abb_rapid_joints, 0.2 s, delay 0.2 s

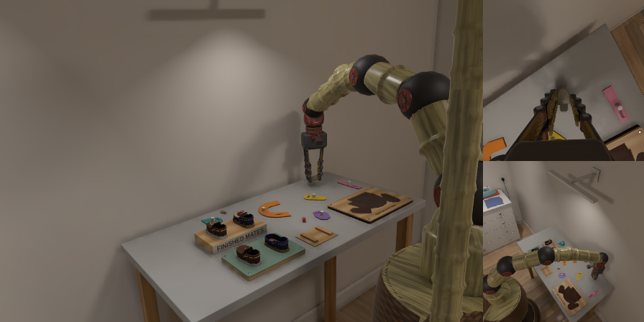R joints 23 40 30 45 0 64 7, 739 -297 43, 1 0 -100, -50 -86 0, 28. Torso joints 124. Base. Camera -266 742 559, 79 -54 -29, -58 -81 -7
MoveAbsJ [22.9,40.0,29.8,45.3,0.3,64.1,7.3], vmax, fine, tool0;
g_MoveTo 28.2;
Set_torso [124.4];
Set_base [0.0,0.0,0.0];

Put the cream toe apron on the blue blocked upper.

MoveAbsJ [20.3,13.9,42.7,65.5,0.4,41.4,6.6], vmax, fine, tool0;
g_MoveTo 26.6;
Set_base [0.0,0.2,0.0];
